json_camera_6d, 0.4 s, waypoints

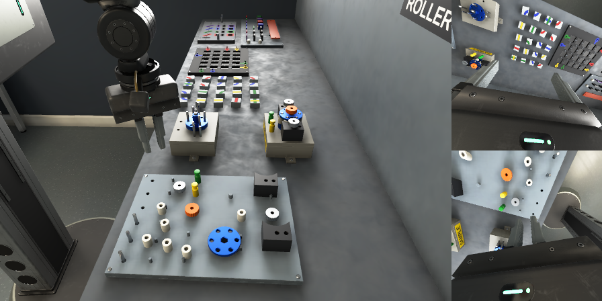R -137 -13 549, 2 79 62, -89 29 -34, 17. L -12 -448 761, 2 79 62, -3 -62 79, 110. Base. Camera 449, -2 -79 -62
{"right": {"position": [-0.137, -0.013, 0.549], "rotation": [0.446, 0.545, -0.710, -0.895, 0.290, -0.340], "gripper": 0.017}, "left": {"position": [-0.012, -0.448, 0.761], "rotation": [-0.999, 0.033, -0.018, -0.035, -0.615, 0.788], "gripper": 0.110}, "base": [0.000, 0.000, 0.000]}

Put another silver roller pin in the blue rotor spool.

{"right": {"position": [-0.169, 0.079, 0.515], "rotation": [0.447, 0.545, -0.710, -0.894, 0.283, -0.346], "gripper": 0.017}, "left": {"position": [-0.011, -0.447, 0.761], "rotation": [-0.999, 0.034, -0.018, -0.035, -0.616, 0.787], "gripper": 0.110}, "base": [0.000, 0.000, 0.001]}
